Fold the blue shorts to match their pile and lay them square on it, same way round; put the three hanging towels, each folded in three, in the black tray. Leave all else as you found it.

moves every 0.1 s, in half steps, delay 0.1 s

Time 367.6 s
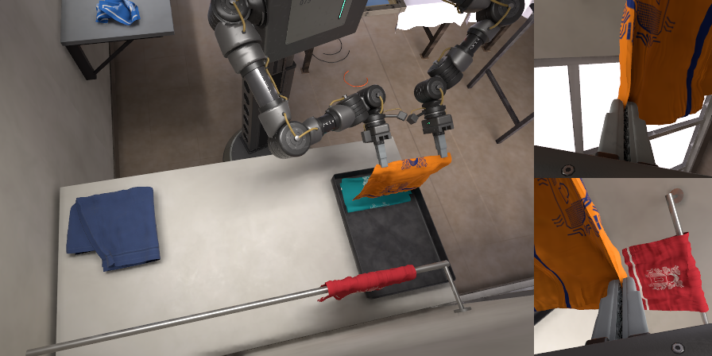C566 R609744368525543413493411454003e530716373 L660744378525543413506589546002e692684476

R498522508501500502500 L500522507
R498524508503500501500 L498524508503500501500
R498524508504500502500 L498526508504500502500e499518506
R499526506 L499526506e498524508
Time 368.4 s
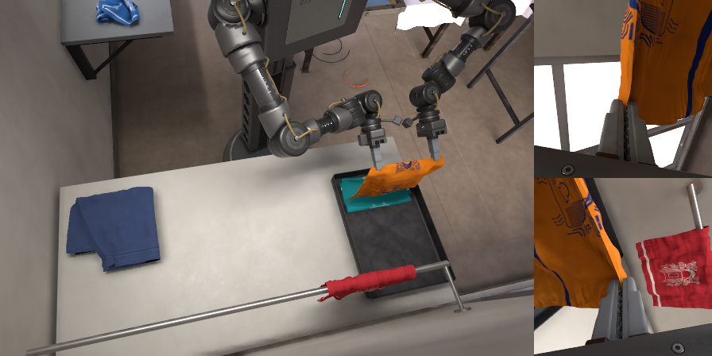C566 R609754370524546415496413451003e530720376 L660754380525547415504587549002e691691477

R503522479505500504500 L503522479505498504500
R503520476505500504500 L503518476503498505500
R503516476 L504516478503500505500
R504512478502498503500 L504512478502500503500
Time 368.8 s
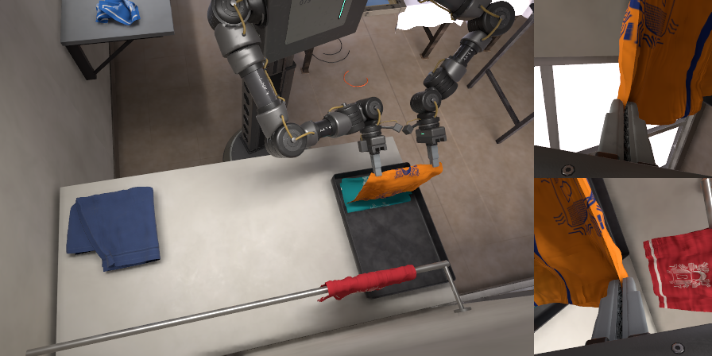C566 R610758366523550417499415448003e529722377 L660758376524550417501586552002e690691473

R504508478 L504508478502500503500
R504506478502500503500 L504506478502500503500
R503506476502500503500 L505504475502500503500
R505506475501500504500 L507504474502498503500
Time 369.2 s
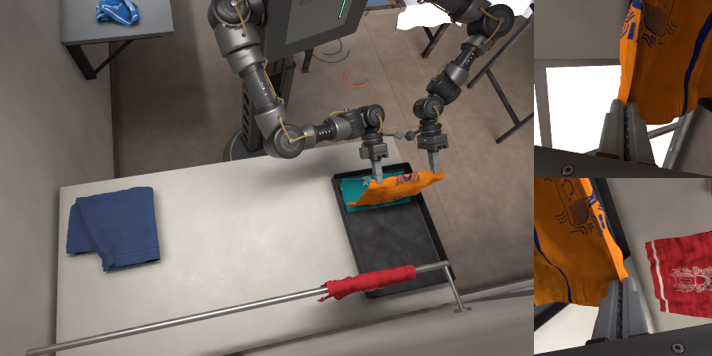C566 R611760361522552417501415447003e527723376 L661760371522552417499585553002e689692470

R504504473501500504500 L505504472
R505502472 L504504473501500502500e492494477
R504504473501500502500 L505504475501500504500
R504506473502500503500 L507506474
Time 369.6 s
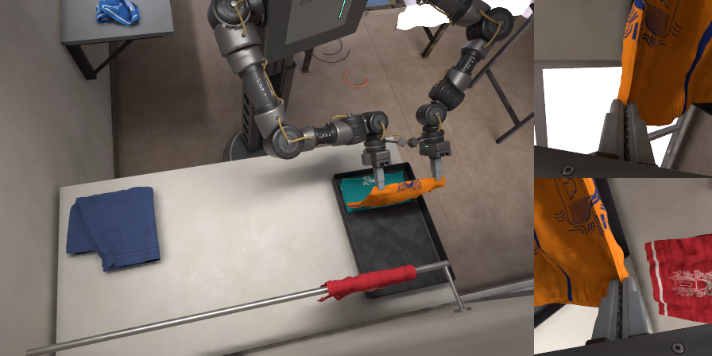C566 R612762356521553418503416446003e527724377 L662762366521553418497584554002e687691466

R504506473 L505508475502500503500
R505508475501498504500 L505508475502500503500
R505510475 L505510475502500503500
R505512475502500503500 L505514475502500503500
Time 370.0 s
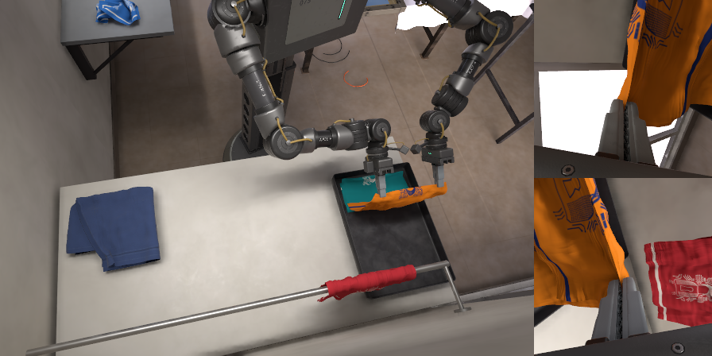C566 R613763350520555419505416445003e527724377 L664763360520555419495584555002e685692462

R505514475503500505500 L505516475502500503500
R505518475502500506500 L505516475501500504500
R505520475501500504500 L505516475502498506500
R503518476501500504500 L505518475
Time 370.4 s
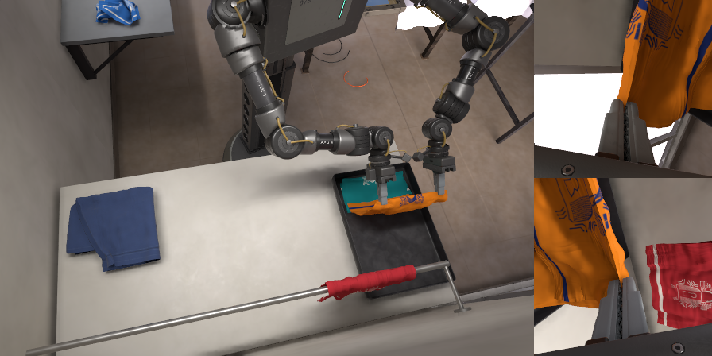C566 R614766345518556419508417444003e528724378 L665766355518556419492583556002e683694458

R503520476502500503500 L503520476502500503500
R503522476502500503500 L503522476502500503500
R505520475502500503500 L503520476502500503500
R505520475 L506520477
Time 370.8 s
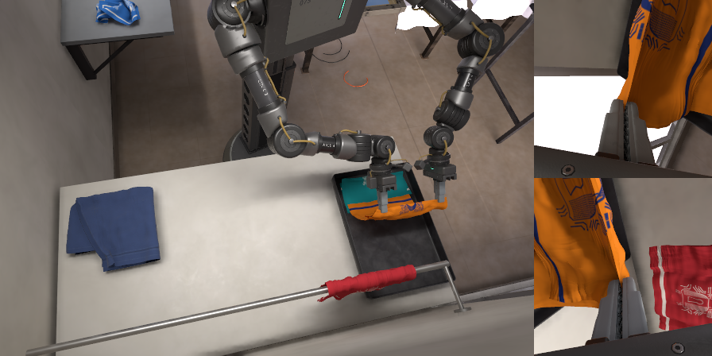C566 R615771339516558420510418443003e530724379 L666771349517558420490582557002e679697454

R503520476501500502500 L506522477501500502500e480508477
R504522478 L506522477501500502500
R505522475 L505522475
R505526475503498501500 L505526475
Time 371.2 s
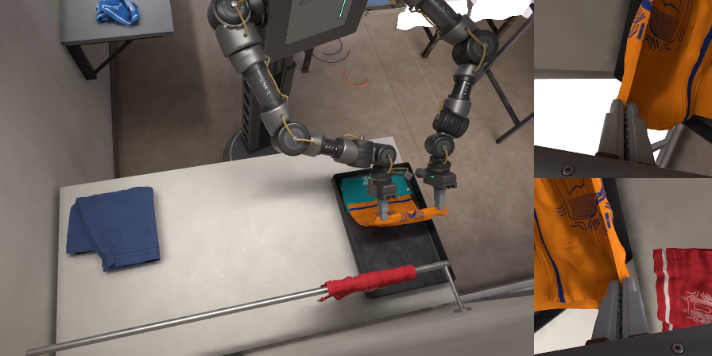C566 R616775334515558420511419443003e533724380 L667775344516559421488581558002e675699450

R504526473 L504526473
R504528473 L504528473503500501500
R504528473 L505528475
R505528475 L505528475
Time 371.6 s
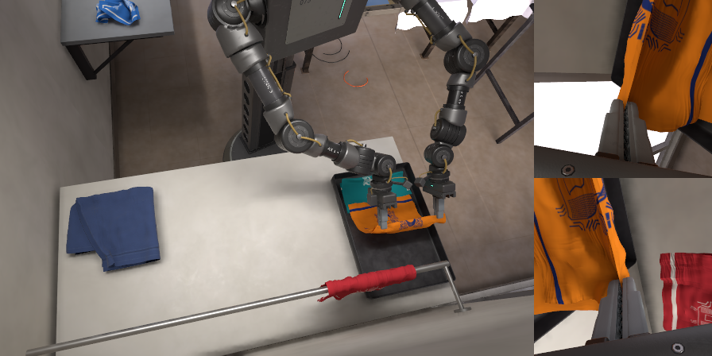C566 R617781328516560421512420442003e536723383 L668781338516559421488580558002e669703445

R504526478 L504526478
R504522481 L505522479
R503520483 L505520482
R503516486 L503514486
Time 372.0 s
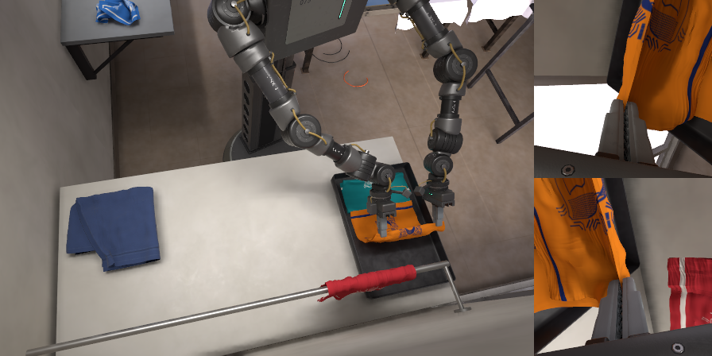C566 R618787323516559421512420442003e541723387 L669787333515560421488580559002e662709440

R500510490503500501500 L500510490
R499504496 L501506494
hold
hold
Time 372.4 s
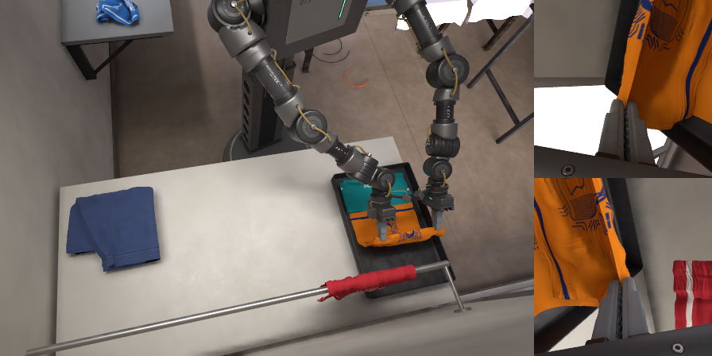C566 R619789321516560422512420441003e545722390 L669789331516560421488580559002e657711438

hold
R500500500
hold
hold
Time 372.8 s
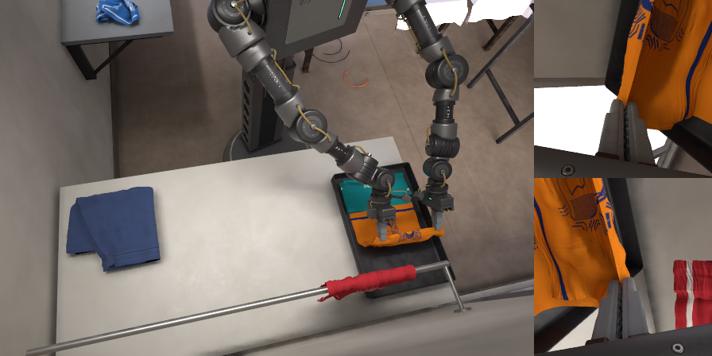C566 R619789321516560422512420441003e545722390 L669789331516560421488580559002e657711438

hold
R501498494 L501498494
R502496489 L502496489
R502496489 L504496488
R500496490 L500496490
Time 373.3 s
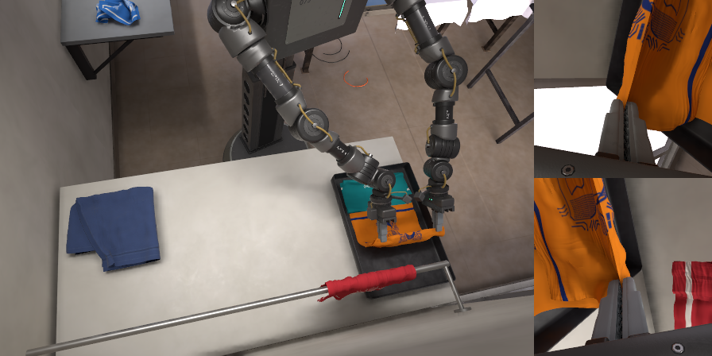C566 R619789320516560422512420441003e547721391 L670789330516560421488580559002e656711437

R501498497 L499500498
R499500506 L498502508
R497504517 L500504517503500501500
R496506522 L496504522
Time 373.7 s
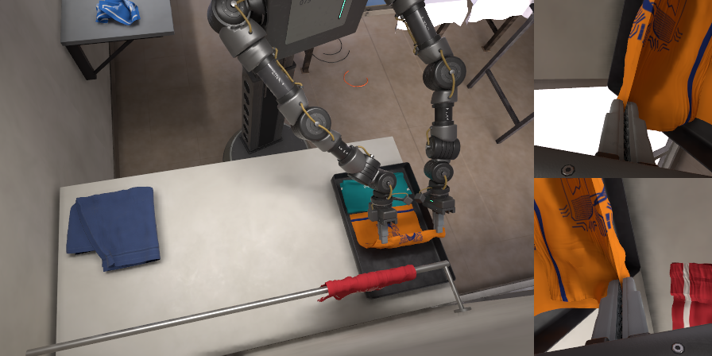C566 R619789319516561422512420441003e547721391 L670789329516560421488580559002e656712436

R494506523503500501500 L494506523503500501500
R494508523 L495508525
R495508521503500501500 L495508521503500501500
R496508519 L496508519
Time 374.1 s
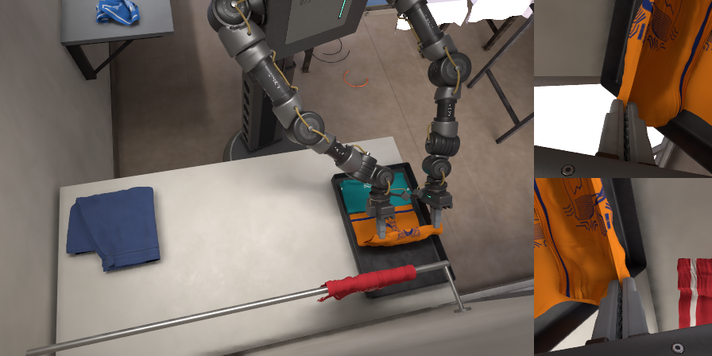C566 R618790324516561423512421440003e543723389 L669790334516561422488579560002e660711440

R497508517503500501500 L497508517503500501500
R495512518 L498510518
R495512518503500501500 L497512517503500501500
R497512517 L497512517
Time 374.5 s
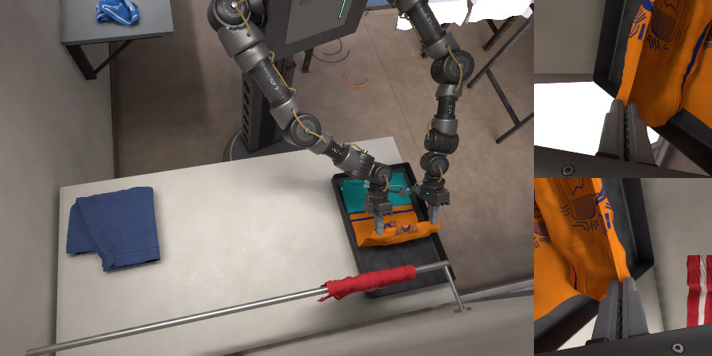C566 R618792328516563424512422439003e541725389 L668792338515563424488578561002e663711442

R496512515503500501500 L497512517503500501500e507496503
R497512517503500501500 L497512517503500501500
R497514517504500502500 L497512517504500502500
R495516518504500502500 L495516518504500502500
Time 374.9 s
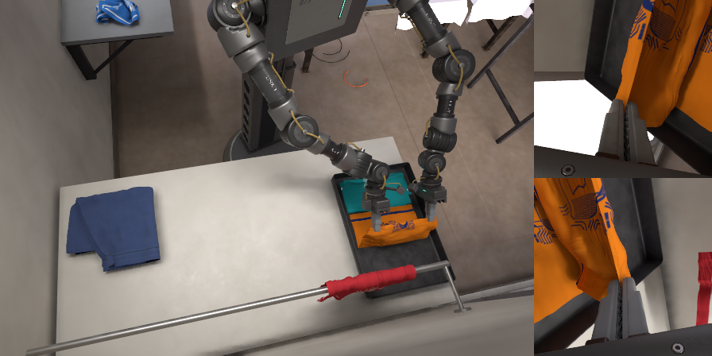C566 R617795331515564425513423437003e539727389 L667795341515564425488577563002e664711443

R496516519504500502500 L496518519506500501500
R496516519504500499500 L496518519
R495516518504500499500 L495516518504500499500
R494516516504500502500 L495516518
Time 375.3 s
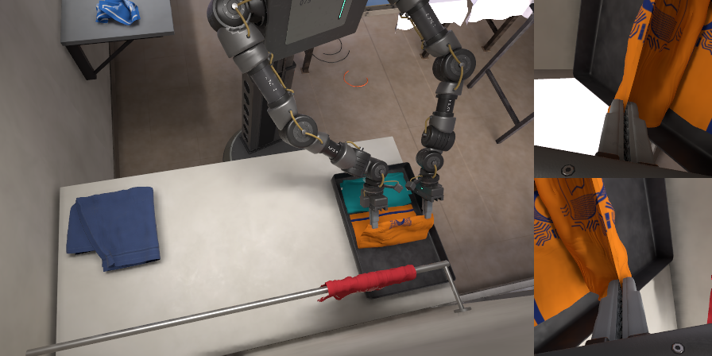C566 R616798335515566427513425435003e539729390 L667798345515566427487575565002e665712445

R497514514504500502500 L497512514503500501500
R498510511 L500510510504500502500
L499506506
hold
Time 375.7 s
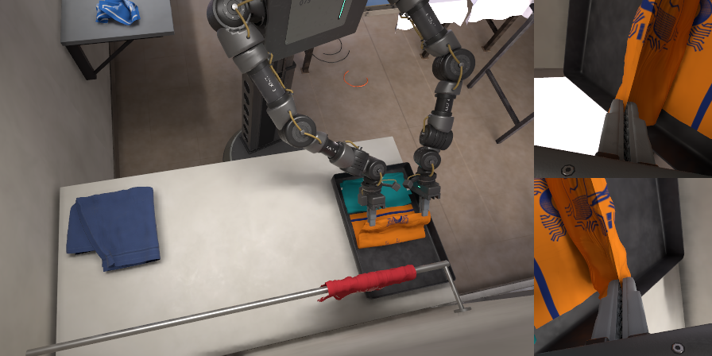C566 R616801338514568428514427433003e539730392 L666801348514568428487573567002e665712446

R499500498
hold
hold
hold
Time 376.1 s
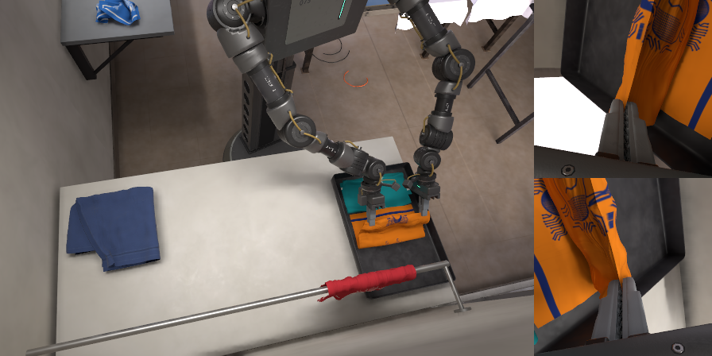C566 R615801338514568428514427433003e539731392 L666801348514568428486573567002e665713446

hold
R499504506 L501504504
R498510511502500499500 L500510510
R496516515503500501500 L497514514502500499500
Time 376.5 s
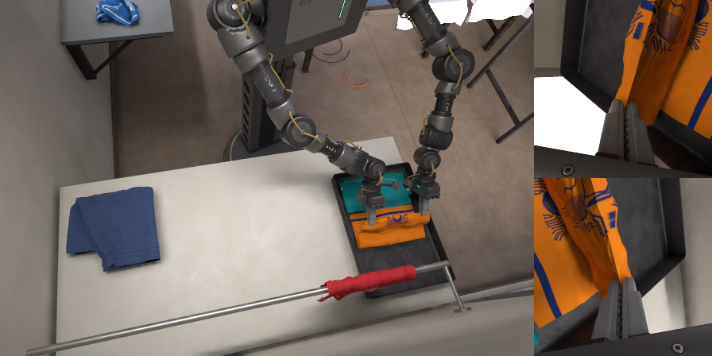C566 R615802339514568428514427433003e539731392 L666802349514568428486573567002e665713446

R497518517 L497516517503500501500
R496520519503500501500 L496520519
R496520519503500501500 L495522521503500501500
R495520518503500501500 L496522519
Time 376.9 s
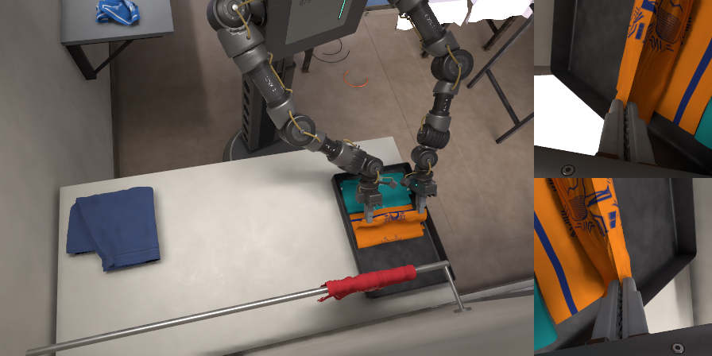C566 R615806342514570430514428432003e539732394 L665806352514569429486572568002e666715448

R495520518503500501500 L497520517503500501500
R496522515503500501500 L496522515503500501500
R496524515503500501500 L496522515503500501500
R496524515504500502500 L496524515503500501500
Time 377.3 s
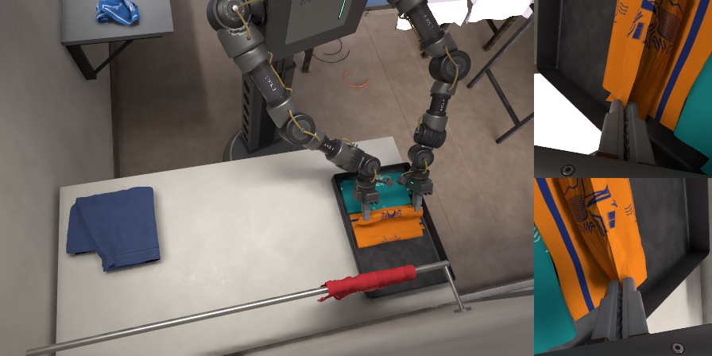C566 R614810346514571431514429431003e539734396 L664810356514571431486571569002e665717449

R497524514 L497524514503500501500
R497524514503500501500 L497524514504500499500
R496522512503500501500 L499522513
R497518509503500501500 L497518509503498501500
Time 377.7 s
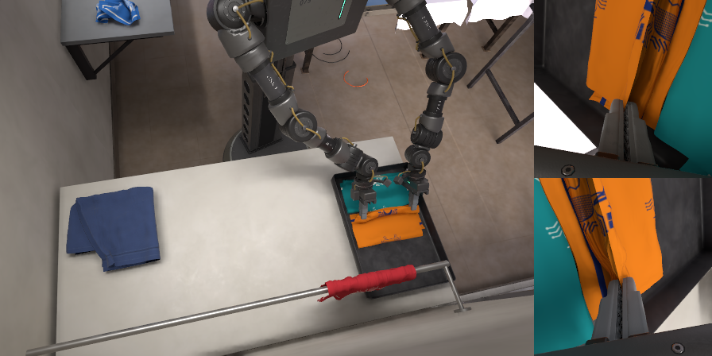C566 R613815349513572432514431429003e541735400 L664815359514572432486569571002e664720450

R500512507 L497512507
R499506503 L501506504
R498502501 L501502502
hold
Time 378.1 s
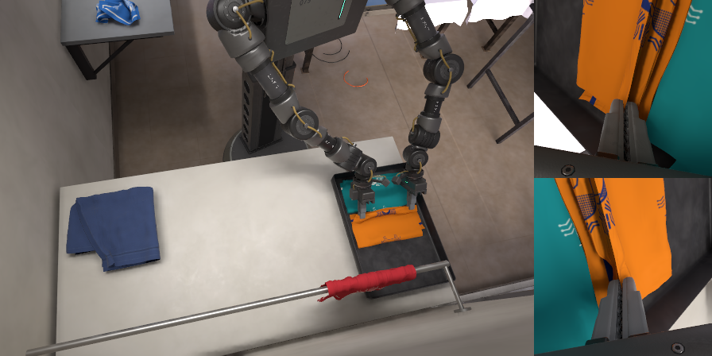C566 R613818350513573433515432429003e542736402 L663818360514573433485568571002e663721450

hold
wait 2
R501498497500500500510 L502498499500500500510
R501496494500500500515 L502496496500500500515
R501494494 L501494494
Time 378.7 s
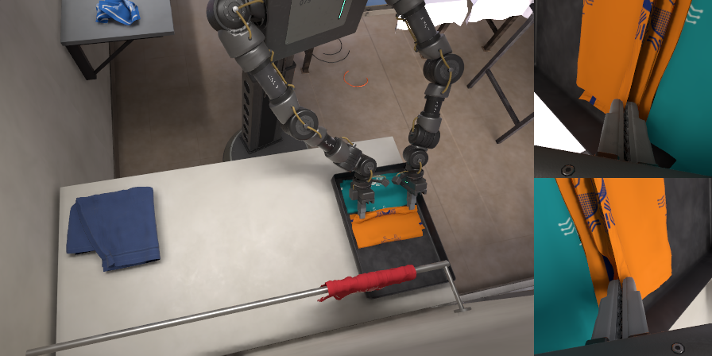C566 R613818350513573433515432429003e542736402 L664818360514573433485568571002e663721450

R501494494500500500518 L500494493500500500512
R501494494 L500494493
L499494496
R501496497 L499496498
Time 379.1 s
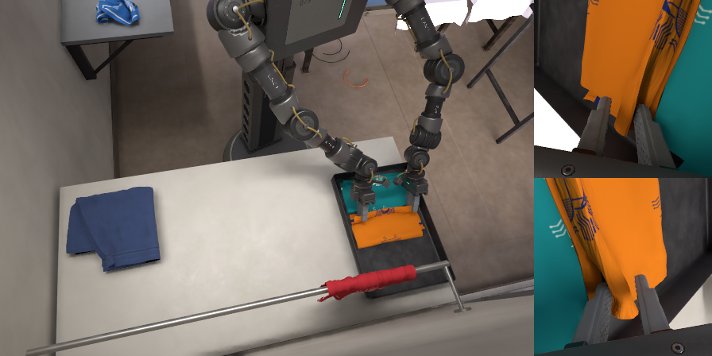C566 R613816348513573433515432429026e542735401 L664816359514573433485568571025e663721450

R500498500
R498494504 L499494503
R497490509 L498490508e513484501
R497486514 L497484514e521480505
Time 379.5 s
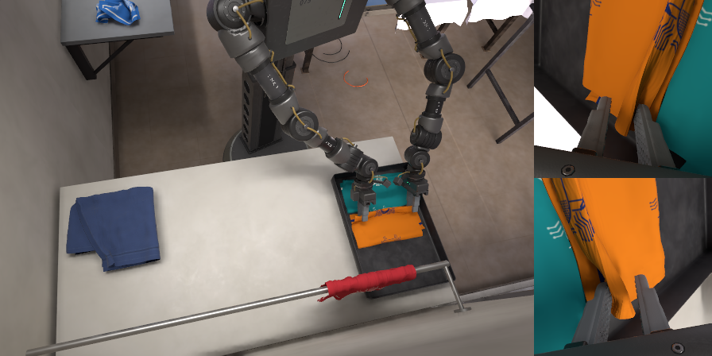C566 R613816348513573433515432429026e541735400 L664816359514573433485568571025e663720450

R497482517 L496482515
R497480517 L497478517
R497476517500500500503 L496478519501502502503
R495474521 L495474521
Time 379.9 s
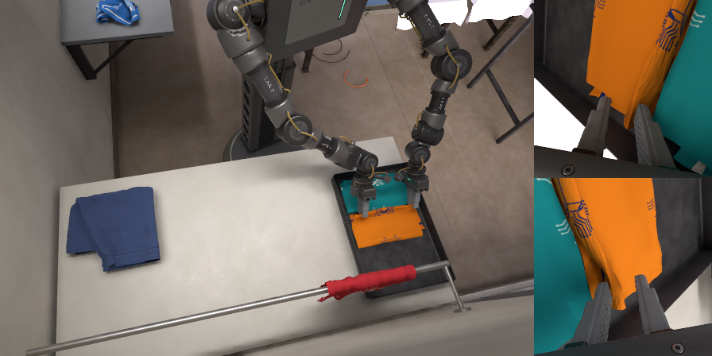C566 R613812352513573433515432429026e537737397 L663812362514573433485569571025e668716452

R494468523 L496468522500500500500
R493464526 L493464526
R495460528 L493462529
R495462528 L496460527
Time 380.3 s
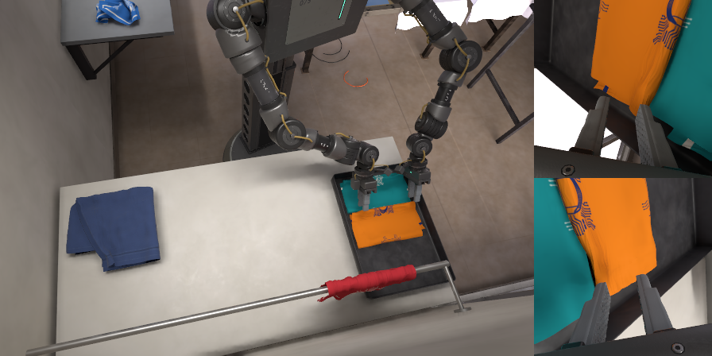C566 R612805356513573433515432429029e532738394 L662806366513573433485568572028e674712456

R495464525500500500503 L495462525500500500504
R495470518 L496470519
R497478514 L496478512
R497488507 L497490507
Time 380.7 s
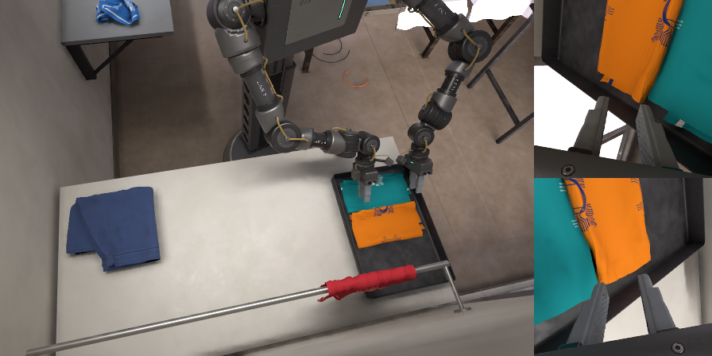C566 R611798362514573433515432428032e528738392 L661798372514573433486568572033e680706461

hold
L500500500
hold
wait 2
R498496497501500494500 L496496498498500504500
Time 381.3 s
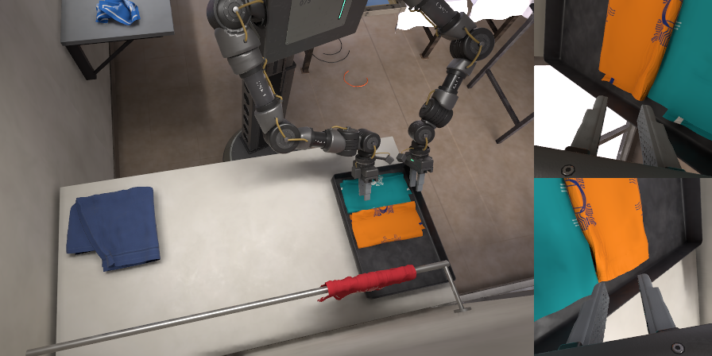C566 R610796362514573433515432428032e528739391 L661797373514573433485568572032e680706462

R494494492502500492503 L492492496496498508503
R488492486502498489500 L491488494495496511500
R487490485502498484504 L488484493495496513500e504496507
R485488481502498482500 L486482493491494516500e504496507
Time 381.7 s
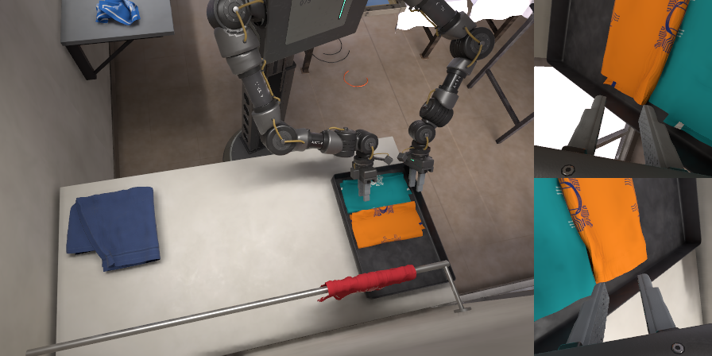C566 R609795361518573434512432428035e524739389 L660795372511572432481569570035e681706463

R485486481502498482500 L484480491491494518500
R484484480504496481500 L483482490491494518500
R483484478503496479500 L485480488491494518500
R482486476502498477503e450488469 L482482488489494519503
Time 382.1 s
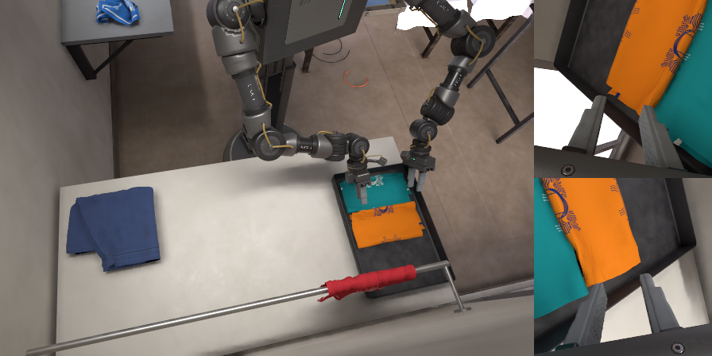C566 R606792357529571436504432427036e515739384 L657791370505569428470570564035e682705464

R482488476502496477500e453486469 L482482488489494519500
R482488476504496478500e452490475 L482484488490492521500
R483490478504496478500 L483486490492492520500
R483492478503498479500 L483488490491494518500
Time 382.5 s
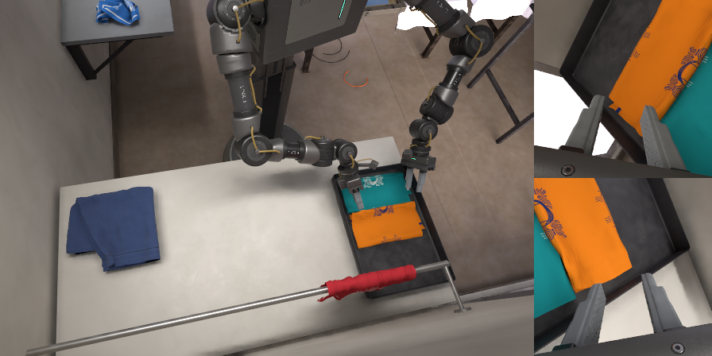C566 R602790352541567438494434425039e504736378 L653788367500564423456569557038e682707466

R484496480503498479500 L485492488490494517500
R484498480503496479503 L486496490489494519500
R483500478503496479500 L483498490489494519503
R482502476503496479500 L483498490489494519500
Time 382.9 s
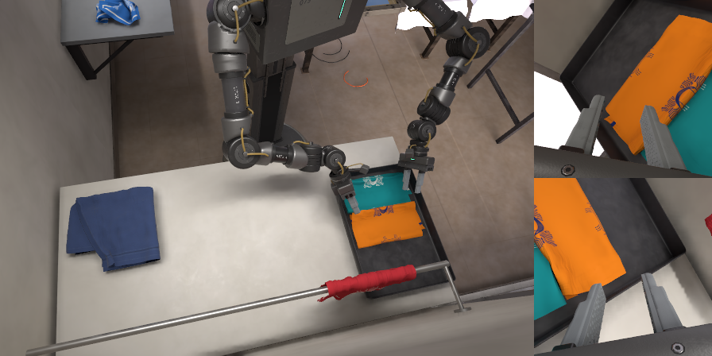C566 R599789348552561440486437424039e495735375 L650786365495558418445566550038e681711468

R480502477503498476500 L481498489489494519500
R480504477503498476500 L482498488490492521500
R480504477503496476500 L481500489490492521500
R482504476502496477500 L482500488489492519500
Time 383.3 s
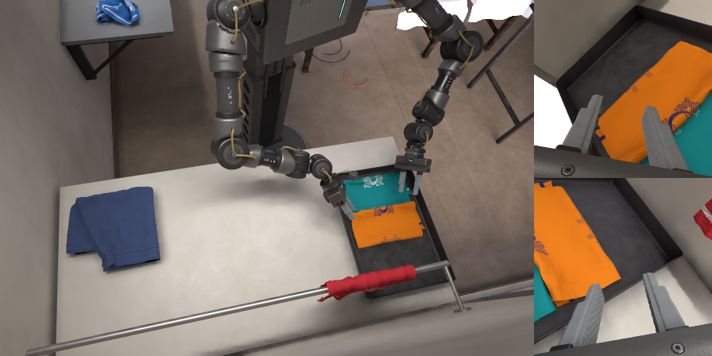C566 R595789343563553443477442422042e487736375 L646786363491550414433561542041e679716469

R482504476502496477503 L482500488489494519503e486522500
R483504478503496479500 L483498490489494519500e486520497
R483504478504498481500 L484498491491494518500
R486504483503498483500 L486500490491494516500
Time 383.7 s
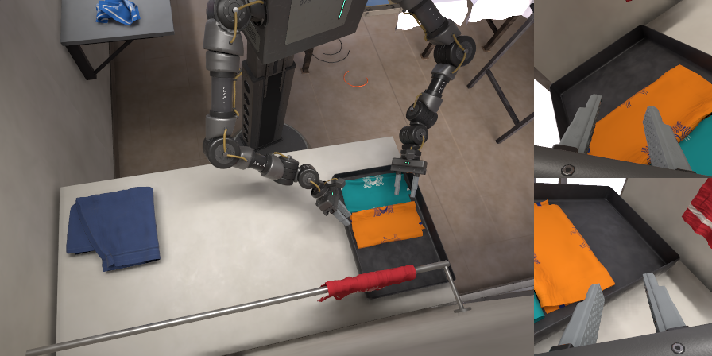C566 R591790338572543446471448420042e481737376 L643785360489542410422553534044e676721469

R488504486502498484504 L489498491492496513500
R489502488501498487500 L492500496495496511500
R493500490500500490500 L493498497496496508500
R497500495 L496500498498498504500
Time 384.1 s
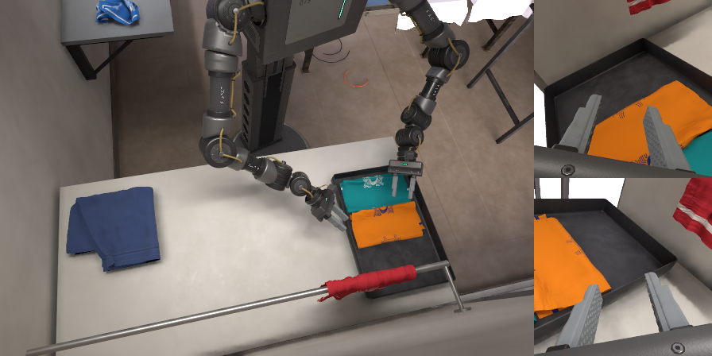C566 R589791334577535447466453419046e478738377 L640785358488536408416546529044e673725469

hold
L500500500
hold
B501500499
B509500491
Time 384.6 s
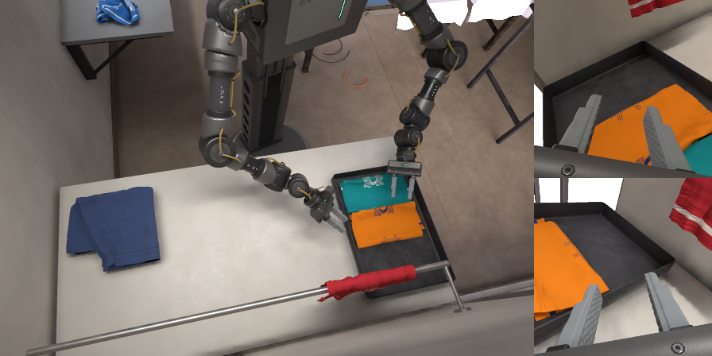C566 R588791334578534447465453419046e478738378 L640785358488535407415545528044e672726469

B523500476
R498504494 L500502493 B538499461
L499508486 B549498450
B553497445
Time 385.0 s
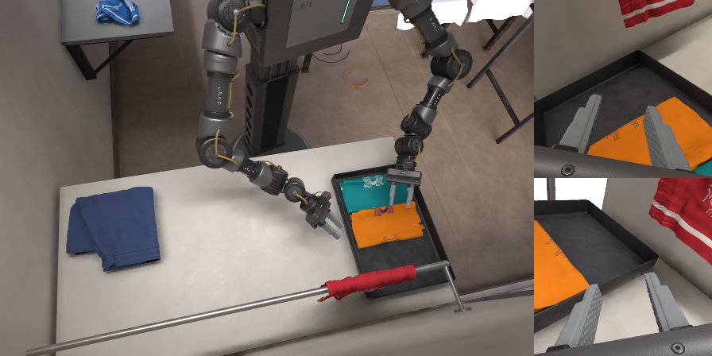C566 R582790324574533442460453422046e475738374 L635784345482535408417546533044e675726452

B552497447
B544498456
B531499470
L502494510 B514500486
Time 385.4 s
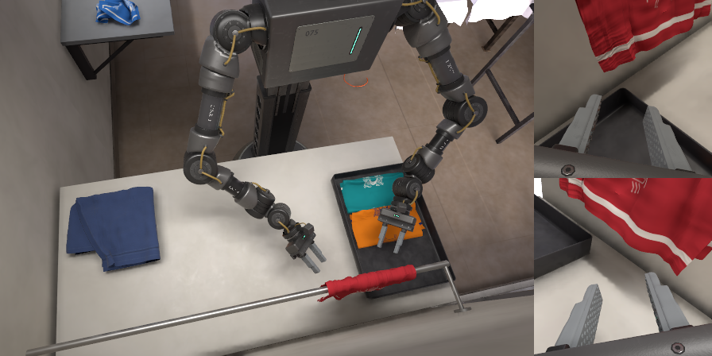C566 R563792296564534431448454428046e466738364 L619786309468536412423545546044e675726410

R505494510 L505494510
hold
hold
hold
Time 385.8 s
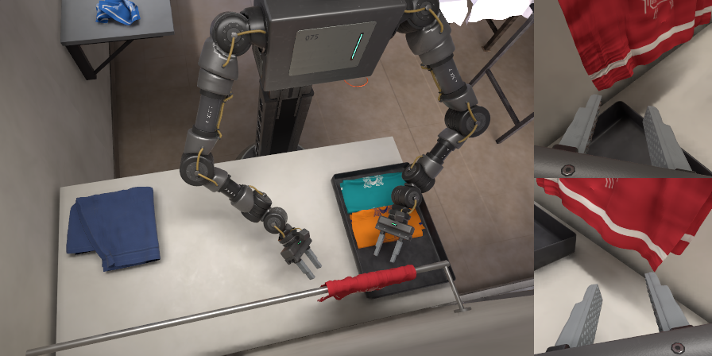C566 R561791294563533430446453430046e465738363 L616785305466535413425545548044e675726404

hold
R498498490 L502500491
R495490488 L507494490
R492486482 L509490484
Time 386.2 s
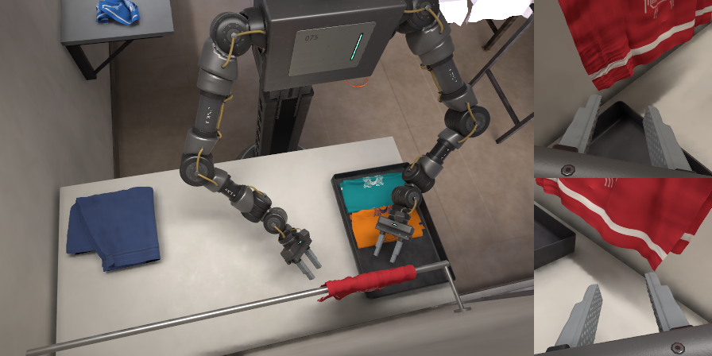C566 R560791293563534430446454430046e465738363 L616786304466536413425545548044e675725404

R490486475 L510492477
R490486469 L511492472
R491488468 L510492471
R494492473 L507494474
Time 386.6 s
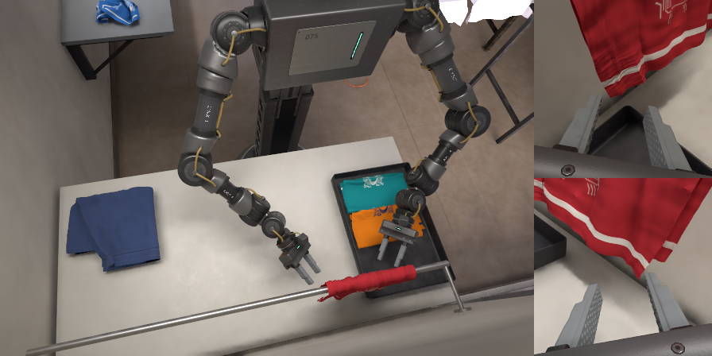C566 R558788288563534430446453430046e464736361 L619784300466535413425545548044e674724402

R497492479 L506496478
R500494482 L505496483
R502498483 L502500483
R503502484503498500500 L500502482
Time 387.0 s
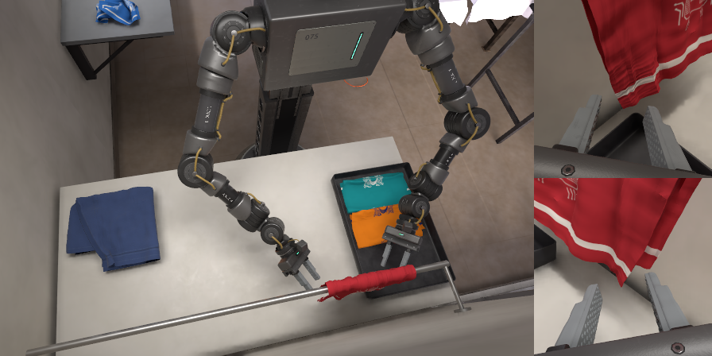C566 R558787283563534430446453430046e465734359 L620783295466535413425545548044e672724399

R505502486 L499502483
R505502486500500500500 L499502486
R507502490 L498502490
R507502493 L495502493
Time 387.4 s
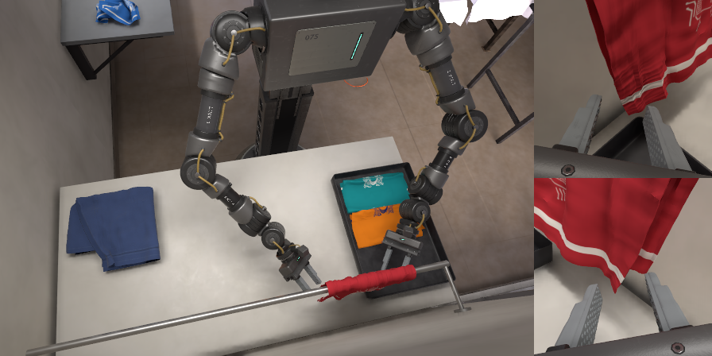C566 R559787280563534431447454429046e467734358 L620783291466535413425545548044e670724397

R508502494 L491504495
R508504497 L488506495
R510504498 L487506496
R513506501 L486506495
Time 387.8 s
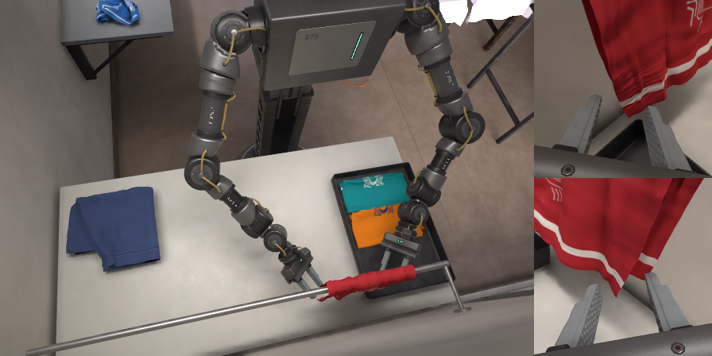C566 R560788278563534430447454429046e470734357 L618784290466535413425545548044e668725396

R516506501 L486506495
R519506503 L486506495
R517506502 L488506495
R517508502 L488506492
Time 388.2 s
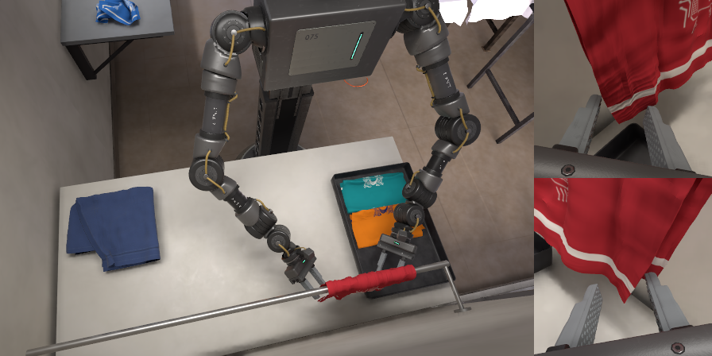C566 R563789278563534430447454429046e473735357 L615786289466535413425545548044e665726395

R517506502 L488506492
R513506501 L490506493e487498488
R508504500 L493504496
L496500496
